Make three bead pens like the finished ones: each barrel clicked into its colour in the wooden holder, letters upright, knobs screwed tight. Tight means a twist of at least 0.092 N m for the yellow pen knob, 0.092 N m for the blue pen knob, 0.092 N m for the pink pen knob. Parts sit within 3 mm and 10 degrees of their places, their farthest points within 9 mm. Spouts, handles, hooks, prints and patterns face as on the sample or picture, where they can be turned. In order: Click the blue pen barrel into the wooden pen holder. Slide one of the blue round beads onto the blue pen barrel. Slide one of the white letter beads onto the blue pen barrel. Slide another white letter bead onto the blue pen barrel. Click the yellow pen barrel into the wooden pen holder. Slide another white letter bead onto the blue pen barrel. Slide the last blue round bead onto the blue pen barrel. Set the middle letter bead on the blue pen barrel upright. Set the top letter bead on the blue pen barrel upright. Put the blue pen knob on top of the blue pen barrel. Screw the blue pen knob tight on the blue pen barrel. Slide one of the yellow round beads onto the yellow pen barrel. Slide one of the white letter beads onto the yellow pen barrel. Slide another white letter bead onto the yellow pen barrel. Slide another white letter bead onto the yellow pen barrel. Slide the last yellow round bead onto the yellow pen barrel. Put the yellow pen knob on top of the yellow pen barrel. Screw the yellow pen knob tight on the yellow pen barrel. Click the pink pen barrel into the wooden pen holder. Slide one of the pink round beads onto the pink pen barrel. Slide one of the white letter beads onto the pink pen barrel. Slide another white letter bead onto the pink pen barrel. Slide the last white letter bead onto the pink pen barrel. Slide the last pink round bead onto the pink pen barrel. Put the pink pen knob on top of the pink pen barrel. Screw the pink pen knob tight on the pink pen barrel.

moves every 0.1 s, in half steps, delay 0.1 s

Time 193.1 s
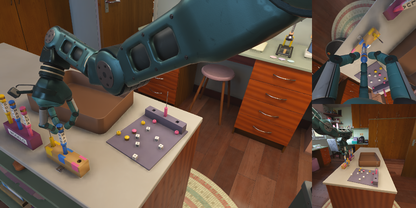C534 R435609381500600500530500595023t500480652i517510652m483510652e487547352

R500504500499470498500t500505500i496498500m504498500
R498506501500478500500t500505500i496498500m504498500
R498504501500496500500t500499500i498499500m499500500
R500504500500518500500t500503498i496498497m504498497
R501506502502554499500t500506496i492495495m509495495
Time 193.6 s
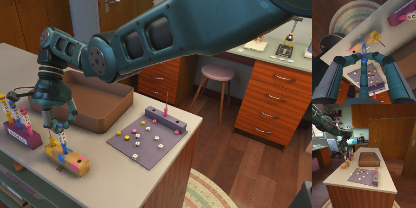C534 R435609381500600500512500599015t500485653i514508653m486508653e484541354

R501506502500584500500t500505498i495497497m507496497
R502502499500600500500t500505498i495497497
R501502497500604500500i494496497m507496497
R499502498501606502500t500506497i492496496
R500502500501604502500m508495496
